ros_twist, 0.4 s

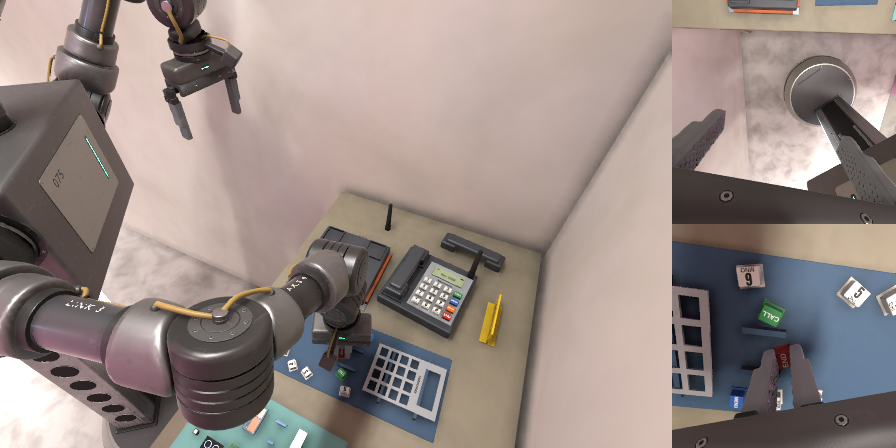R 563 -274 22, 0 0 -100, -97 25 0, 13. L 375 70 394, 0 0 -100, -76 -65 0, 110. Base. Camera 495 -614 754, 12 69 -71, 98 -19 -1

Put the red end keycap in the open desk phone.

right_twist: {linear: {x: -0.002, y: 0.010, z: 0.047}, angular: {x: 0.00, y: 0.01, z: -0.02}}
right_gripper: {position: 0.011}
left_twist: {linear: {x: 0.000, y: 0.000, z: 0.000}, angular: {x: 0.00, y: 0.00, z: 0.00}}
left_gripper: {position: 0.110}
cmd_vel: {linear: {x: 0.000, y: 0.000}, angular: {z: 0.000}}
